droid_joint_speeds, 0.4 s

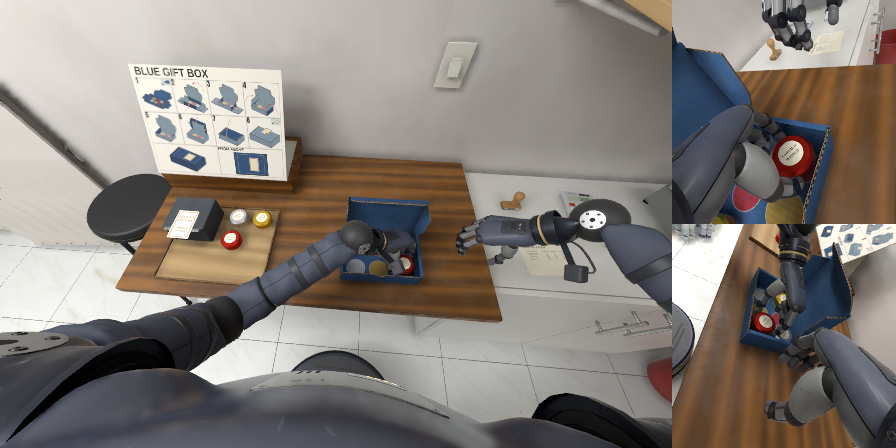R joints 15 68 -29 108 95 -61 -53, 421 -297 997, 0 0 -100, 30 95 0, 52, tips 15 13 125, 21 80 126, 4 81 126, -13 81 122, -28 83 109. L joints 21 5 -52 92 29 -56 10, 428 -138 907, -13 -26 -96, -70 71 -10, 35, tips 15 -13 125, 15 -80 125, 6 -45 63, -10 -43 56, -22 -42 51. Torso joints 847. Base. Head 7 57. Camera 120 7 1545, 54 6 -84, 11 -99 0

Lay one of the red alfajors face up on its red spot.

[0.00, 0.00, 0.00, 0.00, 0.00, 0.00, 0.00, 0.45, 0.000, 0.000, 0.000, 0.000, 0.000, 0.000, 0.000, 0.000, 0.000, 0.000, 0.000, 0.000, 0.000, 0.000, 0.000, -0.03, -0.01, -0.02, -0.12, 0.00, 0.13, -0.05, 0.80, 0.001, 0.008, 0.000, 0.000, -0.007, 0.000, 0.000, 0.000, 0.000, 0.000, 0.000, 0.000, 0.000, 0.000, 0.000, 0.000, 0.000, 0.000, 0.000, 0.00, 0.00]
